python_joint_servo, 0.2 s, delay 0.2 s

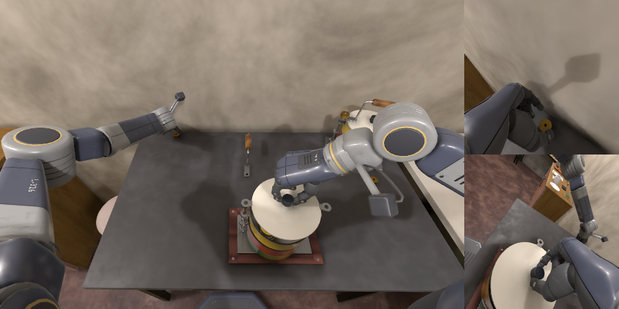R joints 67 84 -78 124 106 -69 -23, 331 -120 1007, 0 1 -100, 19 98 1, 9, tips 18 29 124, 17 62 126, 7 45 63, -10 43 56, -22 42 51. L joints 22 78 -112 46 47 -45 120, 743 239 825, 38 -26 -89, -56 -83 0, 24, tips 15 -20 124, 15 -74 125, 7 -44 75, -10 -40 66, -21 -39 59. Torso joints 560. Base. Head 0 50. Camera 111 0 1417, 64 0 -77, 0 -100 0
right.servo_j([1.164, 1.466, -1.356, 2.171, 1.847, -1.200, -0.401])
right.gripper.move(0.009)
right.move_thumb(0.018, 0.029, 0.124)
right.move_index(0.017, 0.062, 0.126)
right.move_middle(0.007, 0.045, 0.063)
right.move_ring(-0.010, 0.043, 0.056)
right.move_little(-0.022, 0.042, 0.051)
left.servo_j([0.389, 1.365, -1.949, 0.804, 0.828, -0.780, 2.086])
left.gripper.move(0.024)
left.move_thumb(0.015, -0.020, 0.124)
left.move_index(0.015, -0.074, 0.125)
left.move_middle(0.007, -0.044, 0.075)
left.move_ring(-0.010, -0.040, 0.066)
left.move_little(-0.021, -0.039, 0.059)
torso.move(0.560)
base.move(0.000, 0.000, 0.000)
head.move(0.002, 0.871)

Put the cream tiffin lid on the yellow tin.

right.servo_j([1.162, 1.457, -1.364, 2.167, 1.843, -1.201, -0.421])
right.gripper.move(0.000)
right.move_thumb(0.020, 0.057, 0.113)
right.move_index(0.020, 0.035, 0.114)
left.move_ring(-0.010, -0.040, 0.065)
left.move_little(-0.020, -0.039, 0.060)
head.move(0.001, 0.871)
